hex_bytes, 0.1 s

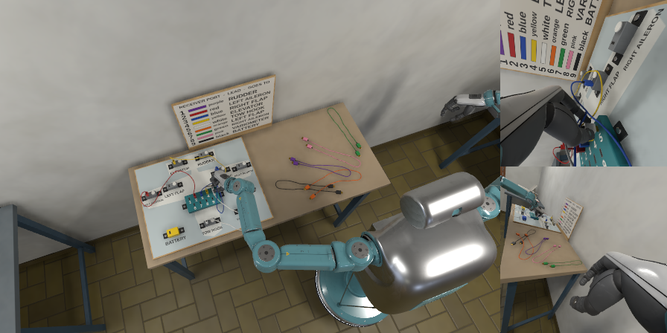R 807 1114 756, -28 95 -14, -85 -18 50, 15, tips 15 26 124, 15 68 125, 6 44 74. L -184 1296 518, -52 84 -16, 44 11 -89, 5, tips 11 -30 125, 16 -54 126, 6 -45 63. Base. Camera 1356, -2 90 43, 100 2 0

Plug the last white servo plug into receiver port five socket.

800800800800800800D9080080080080080080080080080080980E80B83781D77BFFF8017E87FC800800800800800800800800800
